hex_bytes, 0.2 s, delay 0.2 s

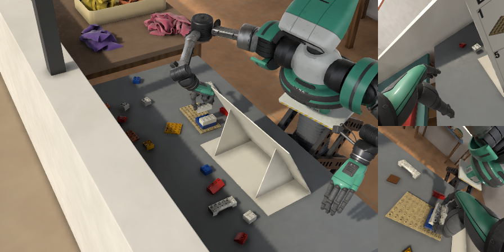R 61 1104 1500, 1 100 1, 90 -1 44, 36, tips 13 14 124, 13 85 125, 6 45 63, -10 43 55, -22 42 51. L 454 1042 943, 0 100 -1, 72 0 70, 96, tips 15 12 123, 21 -106 124, 4 -106 125, -13 -107 122, -28 -104 102. Base. Camera 1189, 0 63 78, 100 0 0

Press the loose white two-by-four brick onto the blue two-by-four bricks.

7FE7F4823800800800C77800800800800800800800800800800800800800800800800800800800800800000800800800800800800800800800800800800800800800800800800
